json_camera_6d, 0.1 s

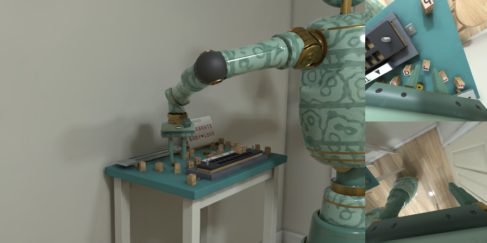R 728 -249 2025, 0 98 17, 78 -10 62, 110. L -18 121 1537, 0 98 17, -99 2 -13, 30. Base. Camera 438, 1 -99 -17
{"right": {"position": [0.728, -0.249, 2.025], "rotation": [-0.625, -0.138, 0.768, 0.781, -0.104, 0.616], "gripper": 0.110}, "left": {"position": [-0.018, 0.121, 1.537], "rotation": [0.135, 0.172, -0.976, -0.991, 0.019, -0.133], "gripper": 0.030}, "base": [0.000, 0.000, 0.000]}

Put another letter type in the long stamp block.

{"right": {"position": [0.728, -0.249, 2.025], "rotation": [-0.625, -0.138, 0.768, 0.781, -0.104, 0.616], "gripper": 0.110}, "left": {"position": [-0.018, 0.130, 1.539], "rotation": [0.134, 0.172, -0.976, -0.991, 0.019, -0.133], "gripper": 0.030}, "base": [0.000, 0.000, 0.000]}
